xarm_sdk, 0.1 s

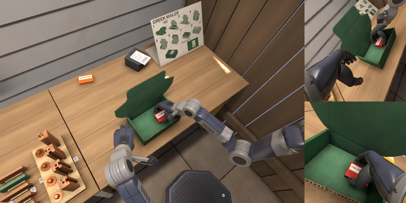R 567 -22 34, 2 26 -97, 100 -9 0, 50, tips 15 12 125, 21 77 126, 5 77 125, -12 77 122, -27 76 109. L 529 215 174, 13 -11 -98, -74 65 -17, 62, tips 15 -9 124, 21 -85 126, 4 -86 125, -12 -86 121, -27 -88 109. Base. Camera 330 335 896, 33 -39 -86, -67 -74 7
right.set_servo_cartesian([566.6, -21.9, 34.4, -179.9, -14.9, 84.9])
right.set_gripper_position(442)
right.move_thumb(15.2, 12.4, 124.8)
right.move_index(20.7, 77.4, 125.7)
right.move_middle(4.6, 77.2, 125.3)
right.move_ring(-12.5, 76.9, 121.8)
right.move_little(-26.6, 75.7, 108.9)
left.set_servo_cartesian([528.9, 214.6, 173.7, -169.9, 0.0, -131.0])
left.set_gripper_position(549)
left.move_thumb(14.7, -8.6, 124.1)
left.move_index(20.9, -85.2, 125.5)
left.move_middle(3.5, -85.9, 125.4)
left.move_ring(-12.4, -85.7, 121.4)
left.move_little(-27.1, -88.3, 109.1)
base.move(0.0, 0.0, 0.0)

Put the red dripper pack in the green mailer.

right.set_servo_cartesian([566.7, -22.0, 25.7, -180.0, -14.9, 84.9])
right.set_gripper_position(313)
right.move_thumb(14.8, 27.7, 123.3)
right.move_index(20.7, 70.2, 125.0)
right.move_middle(4.0, 73.5, 124.7)
right.move_ring(-12.2, 74.3, 121.0)
right.move_little(-26.6, 74.6, 109.0)
left.set_servo_cartesian([528.5, 214.6, 174.0, -170.0, 0.0, -131.0])
left.set_gripper_position(552)
left.move_thumb(14.8, -8.4, 124.1)
left.move_index(20.9, -85.4, 125.5)
left.move_middle(3.6, -86.1, 125.4)
left.move_ring(-12.3, -85.7, 121.3)
base.move(0.1, 0.0, 0.0)
